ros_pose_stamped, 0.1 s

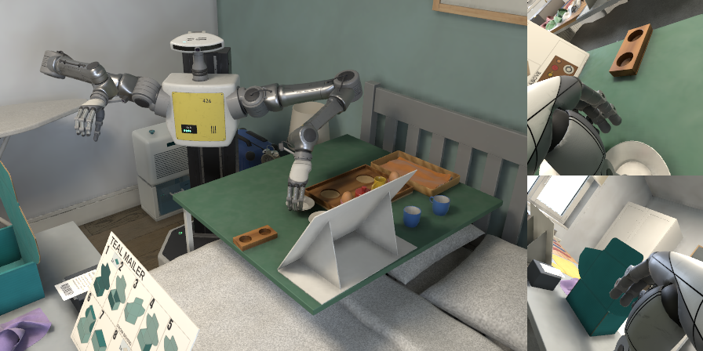R 497 -303 262, 58 -1 -81, 81 -2 58, 69, tips 12 8 134, 25 94 136, 7 93 135, -11 94 131. L 534 419 42, 0 0 -100, -99 12 0, 62, tips 12 -12 134, 25 -90 135, 6 -90 136, -11 -91 132. Base. Camera 2108 469 978, -88 -9 -47, -10 100 -1
right_pose: {position: {x: 0.4967, y: -0.3027, z: 0.2617}, orientation: {x: 0.682, y: 0.664, z: 0.216, w: 0.217}}
right_gripper: {position: 0.0693}
right_thumb: {thumb_x: 0.0116, thumb_y: 0.0082, thumb_z: 0.1340}
right_index: {index_x: 0.0248, index_y: 0.0939, index_z: 0.1356}
right_middle: {middle_x: 0.0066, middle_y: 0.0934, middle_z: 0.1355}
right_ring: {ring_x: -0.0114, ring_y: 0.0941, ring_z: 0.1314}
left_pose: {position: {x: 0.5336, y: 0.4193, z: 0.0424}, orientation: {x: -0.662, y: 0.750, z: 0.001, w: 0.000}}
left_gripper: {position: 0.0616}
left_thumb: {thumb_x: 0.0123, thumb_y: -0.0121, thumb_z: 0.1338}
left_index: {index_x: 0.0253, index_y: -0.0900, index_z: 0.1354}
left_middle: {middle_x: 0.0061, middle_y: -0.0899, middle_z: 0.1355}
left_ring: {ring_x: -0.0110, ring_y: -0.0908, ring_z: 0.1318}
base: {forward: 0.0000, left: 0.0000, turn_left: 0.000}

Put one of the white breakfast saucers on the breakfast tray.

right_pose: {position: {x: 0.4968, y: -0.3025, z: 0.2618}, orientation: {x: 0.682, y: 0.664, z: 0.216, w: 0.216}}
right_thumb: {thumb_x: 0.0121, thumb_y: 0.0085, thumb_z: 0.1345}
right_index: {index_x: 0.0248, index_y: 0.0941, index_z: 0.1356}
right_middle: {middle_x: 0.0066, middle_y: 0.0936, middle_z: 0.1355}
right_ring: {ring_x: -0.0113, ring_y: 0.0939, ring_z: 0.1314}
left_pose: {position: {x: 0.5285, y: 0.4215, z: 0.0474}, orientation: {x: -0.675, y: 0.738, z: 0.000, w: 0.004}}
left_gripper: {position: 0.0809}
left_thumb: {thumb_x: 0.0103, thumb_y: -0.0012, thumb_z: 0.1338}
left_index: {index_x: 0.0253, index_y: -0.1010, index_z: 0.1354}
left_middle: {middle_x: 0.0061, middle_y: -0.1009, middle_z: 0.1355}
left_ring: {ring_x: -0.0110, ring_y: -0.1009, ring_z: 0.1308}
